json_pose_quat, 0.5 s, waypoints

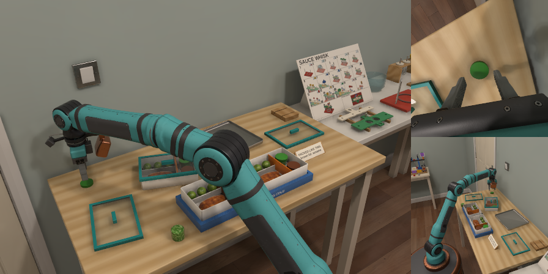R 854 439 55, 0 0 -100, 98 -22 0, 56. Base. Camera -297 609 812, 74 -43 -51, -52 -85 -4
{"arm": {"position": [0.854, 0.439, 0.055], "rotation": [0.001, 0.781, 0.625, 0.001], "gripper": 0.056}, "base": [0.000, 0.000, 0.000]}

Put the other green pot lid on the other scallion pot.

{"arm": {"position": [0.854, 0.439, 0.014]}}
